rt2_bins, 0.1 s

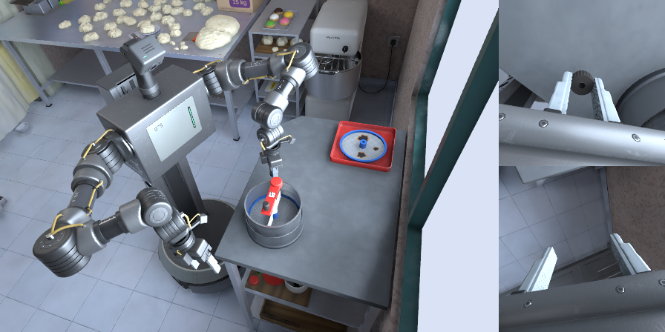R 525 -279 124, 32 7 -94, 90 30 33, 75. L 425 183 57, 0 0 -100, 82 -58 0, 28. Camera 1002 -468 1066, -50 45 -74, 76 64 -11

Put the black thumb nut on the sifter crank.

0 128 128 128 128 128 128 81 132 120 145 128 128 157 216
